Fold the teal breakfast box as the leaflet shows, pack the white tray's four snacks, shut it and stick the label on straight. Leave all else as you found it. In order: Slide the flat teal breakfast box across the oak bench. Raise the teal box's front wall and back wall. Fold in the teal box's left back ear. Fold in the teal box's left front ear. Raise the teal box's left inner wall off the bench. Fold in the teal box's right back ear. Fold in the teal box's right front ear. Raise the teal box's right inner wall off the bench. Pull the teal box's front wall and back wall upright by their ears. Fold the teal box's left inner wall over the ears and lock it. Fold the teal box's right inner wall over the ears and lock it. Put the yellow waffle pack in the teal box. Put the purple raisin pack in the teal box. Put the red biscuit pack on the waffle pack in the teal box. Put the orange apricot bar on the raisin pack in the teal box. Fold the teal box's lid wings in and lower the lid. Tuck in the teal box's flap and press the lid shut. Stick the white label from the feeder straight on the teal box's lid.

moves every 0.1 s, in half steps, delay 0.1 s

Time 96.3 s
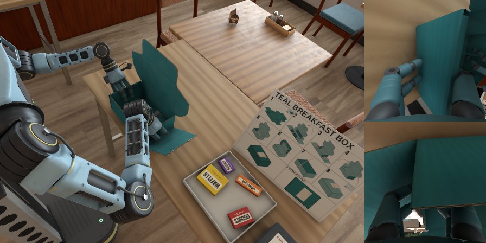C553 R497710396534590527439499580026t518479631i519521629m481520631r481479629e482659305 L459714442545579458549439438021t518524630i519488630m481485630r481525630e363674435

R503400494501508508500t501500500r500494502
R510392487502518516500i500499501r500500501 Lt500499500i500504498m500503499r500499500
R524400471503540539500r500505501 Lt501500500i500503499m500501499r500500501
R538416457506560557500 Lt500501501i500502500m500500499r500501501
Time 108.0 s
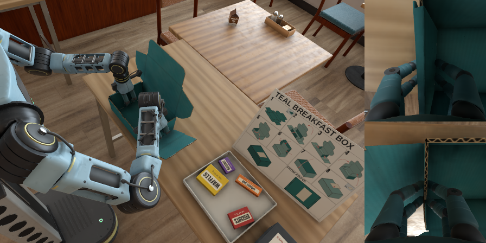C553 R498709394517598514437499577000t518493630i519507630m481504630r481491630e485656310 L459714440504599510562505422022t519525631i519487630m481484631r481527631e381669438

R498530500
hold
hold
hold
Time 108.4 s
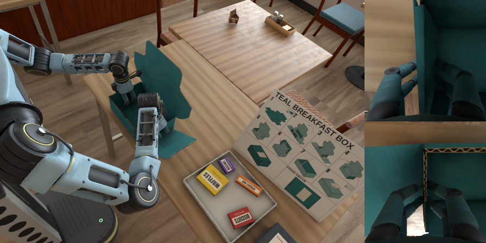C553 R498711394517597514437500578000t518494630i519507630m481504630r481491630e485656310 L459714440504599510562505422022t519525631i519487630m481484631r481527631e381669438

hold
hold
R500516500 Lt500494499i500508497m500508497r500492498
R500514500 Lt500486496i500520491m500520491r500479494
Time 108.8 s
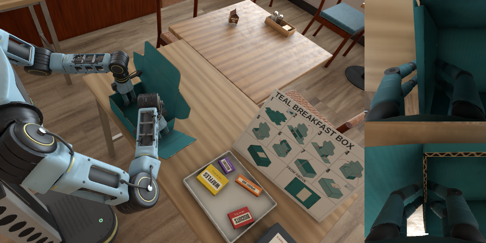C553 R498711394517597514437500578000t518494630i519507630m481504630r481491630e485657310 L459714440504599510562505422022t519525631i519487630m481484631r481527631e381669438

R500510500 L498500500500498500500t500478491i500531481m500531482r500467486
R500508498 Lt500479491i500532479m500528482r500469486
Lt500486494m500522485r500477489
L501498494i500526482
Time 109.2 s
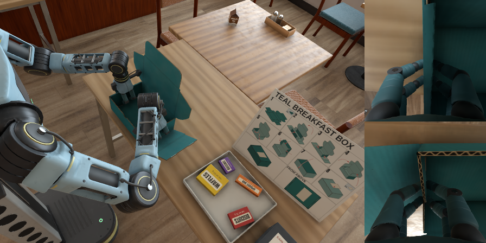C553 R497711394517598514437500577000t518494630i519507630m481504630r481491630e485657310 L458714440504599510562505422003t519515627i519495628m481496627r481515628e381669438

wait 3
L501500496
hold
L501498496498500498500
L501496496493500493500
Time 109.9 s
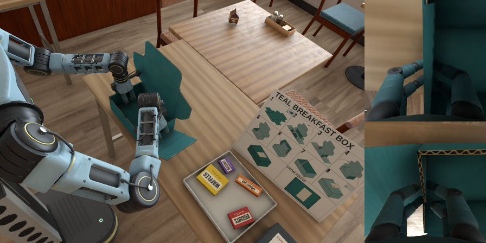C553 R498711394517598514437500577000t518494630i519507630m481504630r481491630e485656310 L458714440503599510563505422003t519515627i519495628m481496626r481515628e380669438

L500496498484500488500
L500496500478500483500
L498494500476500481500
L500494500476500481500
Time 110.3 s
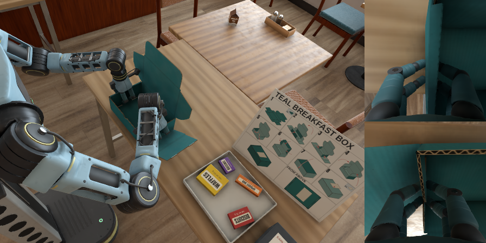C553 R498711394517598514437500577000t518494630i519507630m481504630r481491630e485656310 L458714440509600503563496422003t519515628i519496627m481496626r481515628e377670438

L500494500476500481500i500525483m500520487r500477488e465504507
L500496500476500481500
L498496502476500481500
L500496500484502486500t500484492i500523484m500519488r500476487
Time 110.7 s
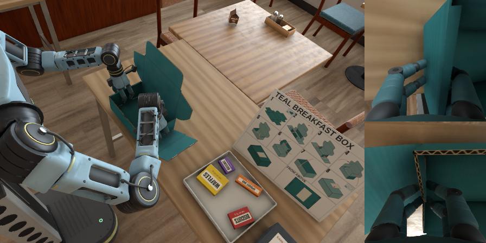C553 R498711394517598514437500578000t518494630i519507630m481504630r481491630e485657310 L458713440520597489562479424003t518516629i519497627m481497626r481516629e372671439

hold
Li500522485m500519489
hold
hold
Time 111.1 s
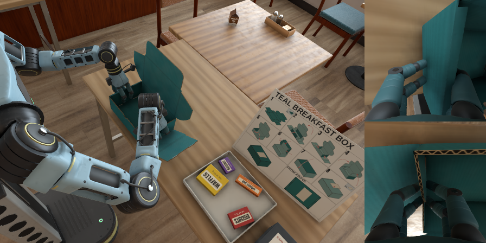C553 R498711394517598514437500578000t518494630i519507630m481504630r481491630e485657310 L458713440525596484561472426003t518516629i519497627m481497626r481516629e369671439

L498498500487500490500t500488495i500518490m500514493r500481491
L498498502478500483500t500490496i500514493m500510495r500485493
L496500501465502473500t500492497i500511495m500508497r500488495
L495500503458502466500t500494497i500510495m500507497r500490496
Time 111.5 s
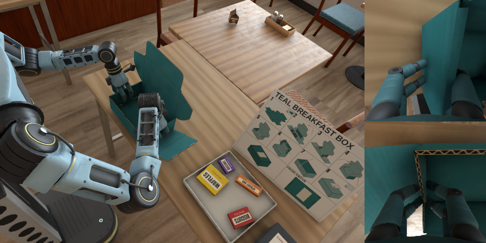C553 R498711394517598514437499578000t518494630i519507630m481504630r481491630e485657310 L458713440527594481560468427004t518517629i519496627m481495626r481516629e368672439

L495500505460502464500t500495498i500510495m500508497r500493497
L495498505468500469500t500496498m500510495r500495498
L495498503479500479500t500497499i500514493r500496499
Li500514493m500511495
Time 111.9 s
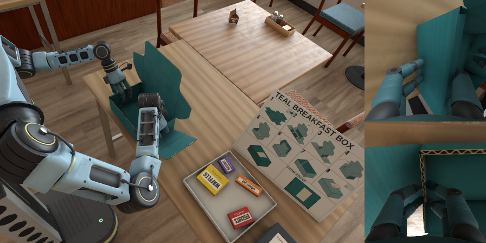C553 R498711394517598514437500578000t518494630i519507630m481504630r481491630e485657310 L458713440541583463553445435010t518517629i519491630m481489629r481516628e363673437

L498496502t500496499i500513494r500495499
Lm500511495r500495499
Lr500496499
Lt500496498
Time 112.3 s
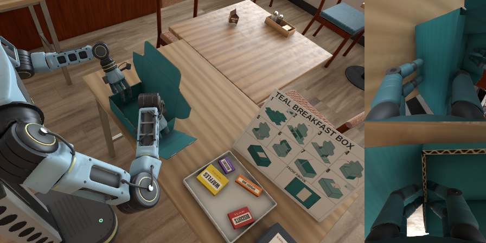C553 R498711394517598514437500577000t518494630i519507630m481504630r481491630e485657310 L458713440543581460551442437013t518519629i519490630m481489629r481518628e362673436

L498500502m500513495
L498504502r500496500
L498512502
L498518500t500495499m500510496
L498522500
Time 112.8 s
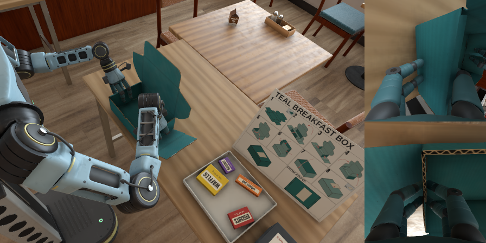C553 R498711394517598514437500578000t518494630i519507630m481504630r481491630e485657310 L458713440544581460551441437013t518520629i519491629m481489629r481521629e362673436

R498510500 L498524500r500491499
Lr500489498
hold
hold
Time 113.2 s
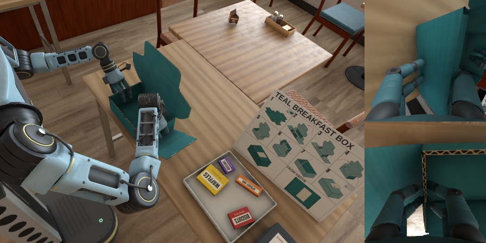C553 R498711394517598514437499577000t518494630i519507630m481504630r481491630e485657310 L458714440544581460551441437014t518522630i519492629m481490628r481522629e362673436

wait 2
L498518500t500486496i500520490m500518492r500480494
L498512500t500479491i500529481m500527484r500470487
L498508500m500527483r500470486
L498504500m500528483r500472488
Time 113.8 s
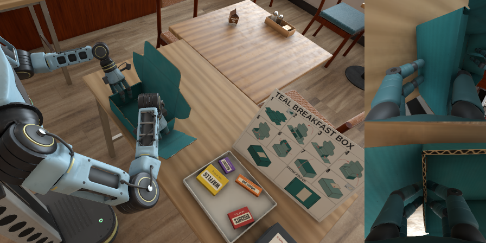C553 R498711394517598514437499577000t518494630i519507630m481504630r481491630e485657310 L458714440543581461552442437010t518518628i519492629m481490628r481517626e362673436

L498504500t500483493i500530480
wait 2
L498510500
L498514500
L498520500
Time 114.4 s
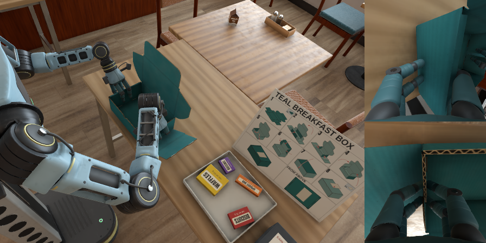C553 R498711394517598514437499578000t518494630i519507630m481504630r481491630e485657310 L458714440543582461552443436009t518517628i519492629m481490628r481516626e362673436

L498524500
hold
L498524500
hold
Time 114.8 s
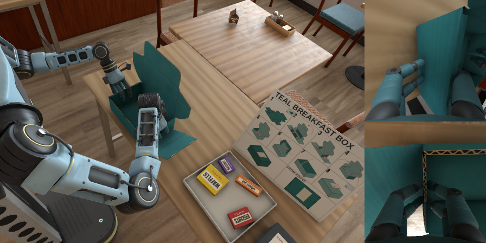C553 R498711394517598514437499577000t518494630i519507630m481504630r481491630e485657310 L458714440543582462552443436009t518517628i519492629m481491628r481516626e363673436

hold
Lt500486495i500526484m500524486r500478492
L498526500t500488496i500524486m500522488r500481493
Lt500489496i500523487m500520489r500483494
Li500521488m500519490r500484495
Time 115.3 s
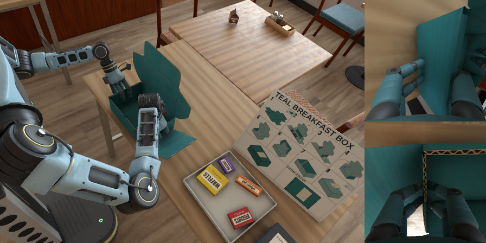C553 R498711394517598514437499577000t518494630i519507630m481504630r481491630e485657310 L458714440543582462552443436009t518518628i519492628m481491628r481517627e363673436

Lt500490497i500520489m500518492r500484496
Li500519490m500517492r500484496
Lr500485496
Li500518491m500516493
Lt500490497
Lt500493498i500514494m500512495r500489498
L498526500t500497499i500505498m500504498r500496499
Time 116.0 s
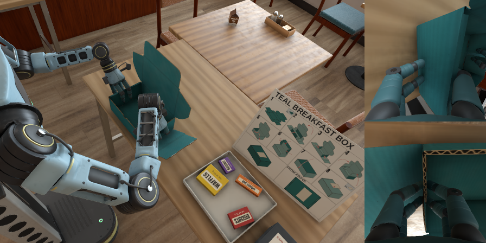C553 R498711394517598514437499577000t518494630i519507630m481504630r481491630e485657310 L458714440543582461552443437010t518519628i519493628m481491627r481518627e362673436

L498528500t500501500i500499500m500499500r500501500
hold
L498528498
Lt500503502i500494503m500492504r500504504
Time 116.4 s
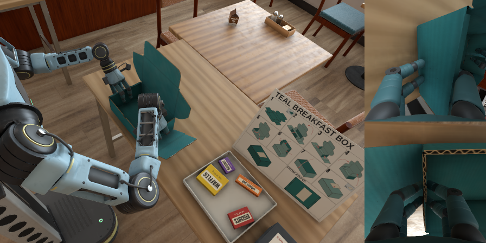C553 R498711394517598514437499577000t518494630i519507630m481504630r481491630e485657310 L458714440544580460551441437015t518523629i519492627m481491626r481524627e362673436

L498528498t500499502i500499502m500497503r500498503
L498528500t500497501i500501501m500500502r500494502
L496528499
hold
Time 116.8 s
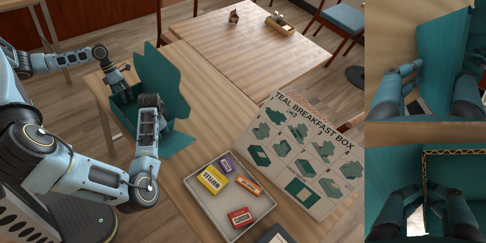C553 R498711394517598514437499578000t518494630i519507630m481504630r481491630e485657310 L458715440546579459550439438022t518528630i519490629m481487629r481531630e362674436

hold
Lt500497500i500501500m500499500r500493500
Lt500501500i500494499m500493499r500499500
Lt500499500m500494499r500499500
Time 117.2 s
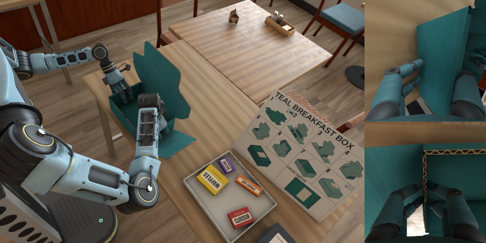C553 R498711394517598514437499578000t518494630i519507630m481504630r481491630e485657310 L458715440546579459550439438023t518529630i519490628m481486629r481532630e362674436

Lt500499500m500494498r500499500
Li500493499m500495500
Li500494500m500498500
Lm500499501
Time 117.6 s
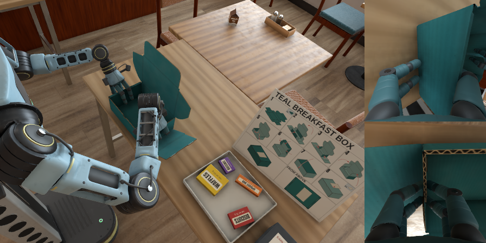C553 R498711394517598514437499578000t518494630i519507630m481504630r481491630e485657310 L458716440546578458549438439032t518531630i519483628m481480628r481536629e362674435

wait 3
Rt500506498i500491496m500491496r500510496 L496514499t500501501i500499503m500499503r500500502
Rt500501500i500501500m500501500r500501500 L496506499
Rt500498500i500502500m500502500r500498500 L498498500m500500503
R500508500t500496500i500504500m500504500r500496500 L498492500t501500500i500502501m500502501r500499501
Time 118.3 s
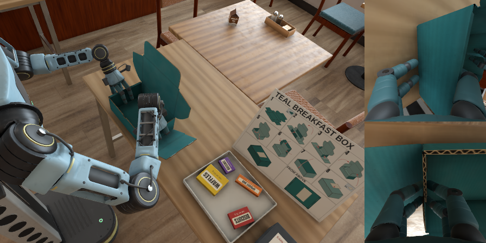C553 R498711394517598514437500577000t517493631i519508630m481504630r481490631e485657310 L458715440546578458550438439039t518534631i519479630m481480630r481539630e362674435

R498492500t501488500i500510500m500512500r500489500 Li500501500m500499500
R496472499t501483500i500515500m500518500r500483500 Lt500494499i500507498m500508497r500491499
R496440497t501488500i500512500m500515500r500488500 Lt500493499i500508498m500509497r500489499
R501416496500504502500i500507500m500509500r500496500 L496498497t500492499i500509497m500510497r500488498
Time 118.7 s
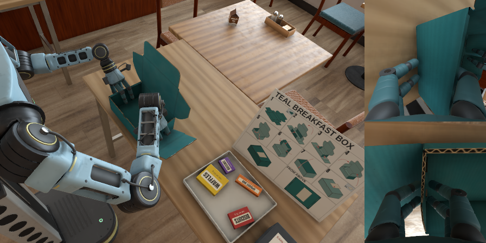C553 R497709394516598514437500577023t518480631i519519631m481517630r481478631e486656310 L458714440546579458550439439033t519531630i519482630m481483630r481535631e361674435

R510396489501518510500 Lt500492501i500498502m500496502r500498501
R519390478503536523500 Lt500494499i500507498m500509497r500489498
R533400462507560539500 Lt500486496i500520491m500523489r500477493
R543416449511580554500 Lt500480491i500531481m500535478r500465485
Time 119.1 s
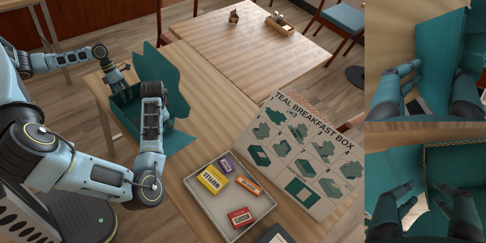C553 R499694393512598513444496583030t519477631i519523631m481523630r481477631e488653310 L458714440545579458550439438022t519524630i519486630m481485630r481528630e361674435

R551430440512592562500 Lt500483493i500527483m500531480r500472488
R553436437511598566500 Lt500483494i500523487m500526484r500476490
R553442435511598568500 Lt500486495i500519490m500523487r500479492
R551450434509598568500 Lt500487496i500518491m500521488r500481493
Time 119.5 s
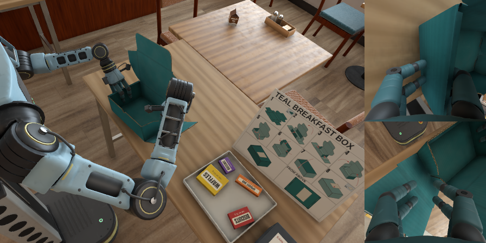C553 R506681384487597520494479598030t519477631i519523631m481523630r481477631e489651304 L458714440545579458550439439005t519517627i519496626m481495626r481517627e361674435

R551466434505596569500 Lt500488496i500516492m500518490r500483494
R552484432500592571500 Lt500490497i500513494m500515492r500486495
R552504432496590574500 Lt500492498i500510496m500512494r500489497
R552518432494588576500 Lt500494499i500507497m500510496r500492498
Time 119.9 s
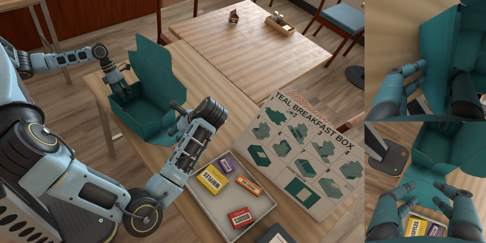C553 R515674373466586538556486582030t519477631i519523631m481523630r481477631e488651296 L458714440545579459550439438006t519517629i519496627m481495627r481517628e361674436

R550526432493588578500 Lt500496499i500505498m500508497r500494499
R548530432491586578500 Lt500497499i500503499m500506498r500496499
R543534435491586580500 Lt500498500i500501500m500504499r500498500
R538542441487586579500 Lt500499500i500499501m500502499r500499500
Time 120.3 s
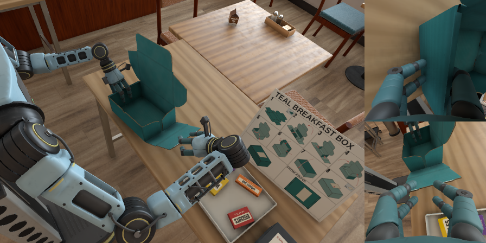C553 R523677362454568557588523542030t519477631i519523631m481523630r481477631e484652290 L458714440545579459550439438007t519518629i519495628m481495628r481518629e361674436

R524562457483586578500 Li500498501m500501499r500501500
R510582473477582578500e465524475 Lt500500499i500497501r500501500
R495602491471578577500 Lm500501500
R486610502470572573500 Lt500499500
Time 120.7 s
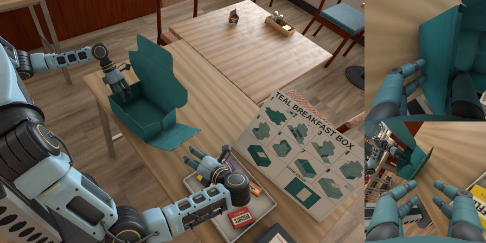C553 R529686354459553575576565495030t519477631i519523631m481523630r481477631e479656286 L458714440545579459550439438010t519519630i519493629m481494628r481520630e361674436

R483596508474556559500 Lt500497499i500505498m500504498r500495499
R485570508480540542500 Lt500493498i500511495m500510495r500489497
R491538505489522523500 Li500510495r500490497
Li500507497m500508497r500493499
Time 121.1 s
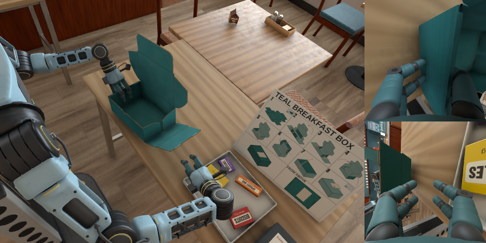C553 R527704355468551580536585461030t519477631i519523631m481523630r481477631e473661285 L458714440545579459550439438008t519518629i519495628m481495628r481518629e361674436

Lt500496499i500505498m500506498r500496499
Lt500497499i500504498m500504498r500497499
Li500503498m500504498r500497499
Lt500498500i500502499m500502499r500498500
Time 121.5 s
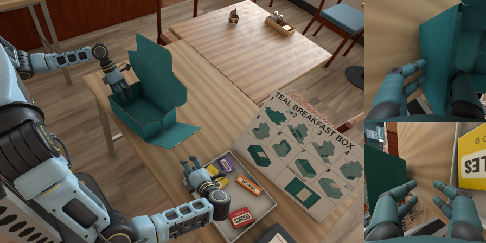C553 R527705355469551580534585459030t519477631i519523631m481523630r481477631e473661285 L458714440545579458550439438008t519518629i519494628m481495628r481519629e361674436

L498502500t500499500i500501500m500501500r500499500
Lt500501500i500499500m500499500r500501500
L498504500t500503500i500497500m500497500r500503500
Lt500504500i500496500m500496500r500504500
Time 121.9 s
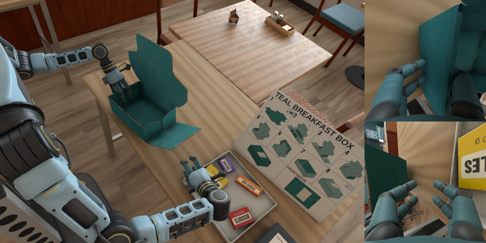C553 R527705355469551580534585459030t519477631i519523631m481523630r481477631e473661285 L458714440545579458550439438010t519519629i519494628m481494628r481520630e361674436

L498504500
hold
hold
hold
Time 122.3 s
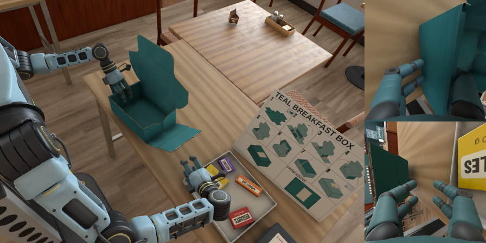C553 R527705355469551580534585459030t519477631i519523631m481523630r481477631e473661285 L458715440545579458550439439017t519523630i519490628m481491628r481525630e361674435

Li500492503m500491503
hold
hold
hold
hold
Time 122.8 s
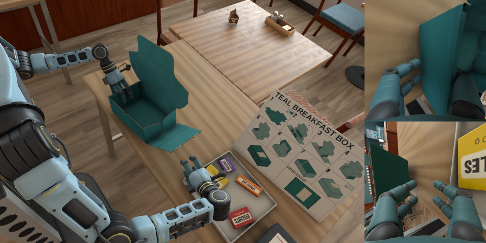C553 R527705355469551580534585459030t519477631i519523631m481523630r481477631e473661285 L458715440545579458550439439025t519523630i519483631m481482631r481525630e361674435

Li500499500
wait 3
L498500502
L498498502
L498496502
L498494500
L498492500
L498492500
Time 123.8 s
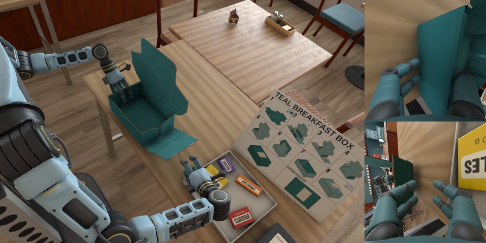C553 R527705355469551580534585459030t519477631i519523631m481523630r481477631e473661285 L458714440545579458550439439025t519523630i519482631m481481631r481525630e361674436

Lm500502500
Lm500503500
Lm500504499
Lm500505499
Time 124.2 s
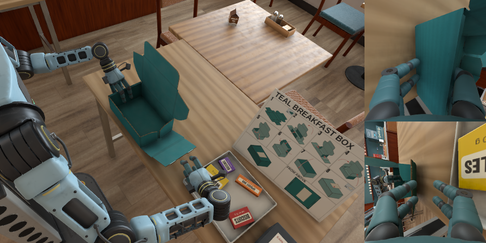C553 R527705355469551580534585459030t519477631i519523631m481523630r481477631e473661285 L458713440545579458550439438025t519523630i519482631m481481632r481524630e361674436

Lm500506498
hold
L498502500
L498504500
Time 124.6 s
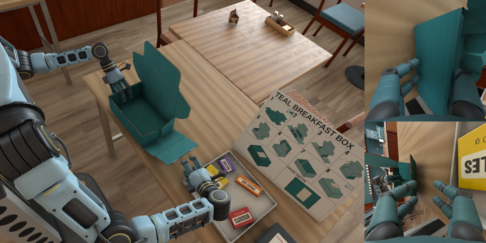C553 R527705355469551580534585459030t519477631i519523631m481523630r481477631e473661285 L458713440545579458550439438025t519523630i519482631m481483631r481524630e361674436

L498506500
L496508499
hold
Lm500496501
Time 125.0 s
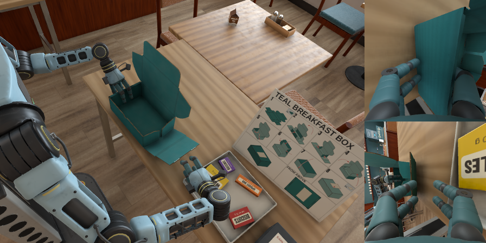C553 R527705355469551580534585459030t519477631i519523631m481523630r481477631e473661285 L458714440546579459550439438026t519524630i519482631m481484630r481525630e361674435

R498500502 Lm500493502r500498500
Lm500491502
hold
Lm500501500
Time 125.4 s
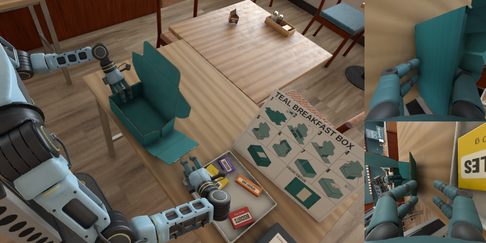C553 R527705355469551580534585459030t519477631i519523631m481523630r481477631e473661285 L458714440545579458550439439026t519524630i519482631m481478632r481526630e361674435

Re494512513 Lm500504499
Re486522526
Re483530538
Re485526536
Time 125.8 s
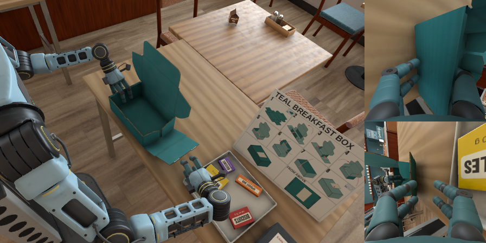C553 R527705355469551580534585459030t519477631i519523631m481523630r481477631e472663287 L458714440545579458550439439026t519524630i519482631m481480631r481526630e361674435

hold
hold
hold
hold
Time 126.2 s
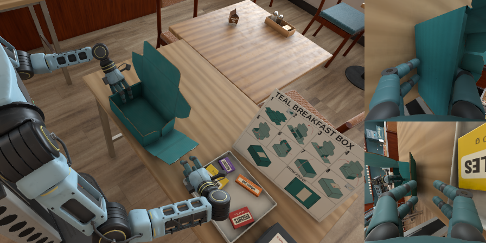C553 R527705355469551580534585459030t519477631i519523631m481523630r481477631e470666291 L458714440545579458550439439026t519524630i519482631m481481631r481526630e361674435

R497502504496500497500t500504500i500496500m500496500r500504500
R497504508493500495500
R494508517489498490500t500504500i500496500r500505500
R490508527487498488500t500504500i500496500m500497500
R482498532491496493500i500496499m500496499r500505499
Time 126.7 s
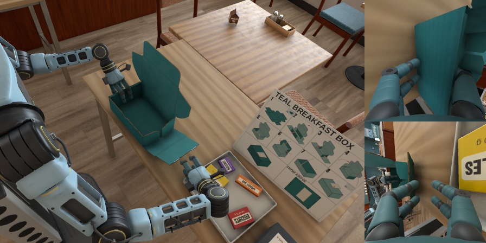C553 R526706357470555578537582456023t519481631i519519631m481520630r481481631e470666291 L458714440545579458550439439026t519524630i519482631m481481631r481526630e361674435

R477486533496496499500t500509497i500486495m500486496r500514495
R476476531503496506500t500502499i500496499m500497499r500504499
R476474527507496509500t500507498i500489497m500490497r500510497
R481476522507496509500t500496502i500506503m500506503r500492503
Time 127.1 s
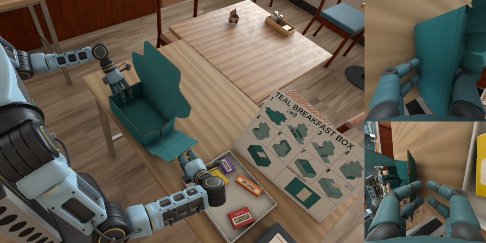C553 R523704362469557576538581455008t519487629i519511628m481512628r481490628e469667292 L458714440545579458550439439026t519524630i519482631m481481631r481526630e361674435

R486482514505496507500r500491503
R491490509503498505500r500491503
R495496503r500496501
Rm500501500
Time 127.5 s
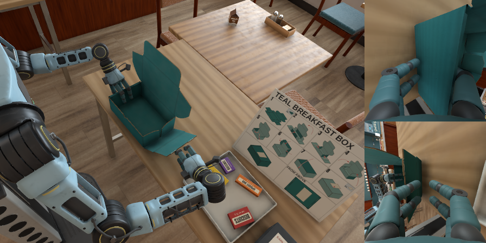C553 R521702365465554577535584458016t519484631i519516631m481516631r481483631e469667293 L458714440545579458550439439026t519524630i519482631m481481631r481526630e361674435

hold
hold
R493494507503498505500t500488500i500512500m500512500r500488500
R486488514507496509500t500486500i500515500m500514500r500486500
R474480529514494516500i500513500
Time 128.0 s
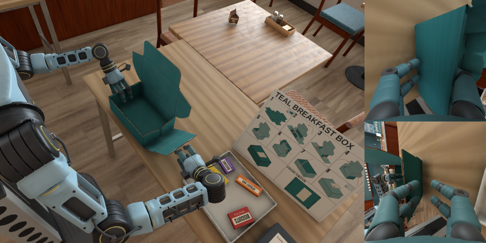C553 R521701365464552577534585459027t519478631i519521631m481521631r481479631e469667294 L458714440545579458550439439026t519524630i519482631m481481631r481526630e361674435

R464474544517492521500t500494500m500507500
R454472554519490523500
R449474562516488518500
R445484565505488511500
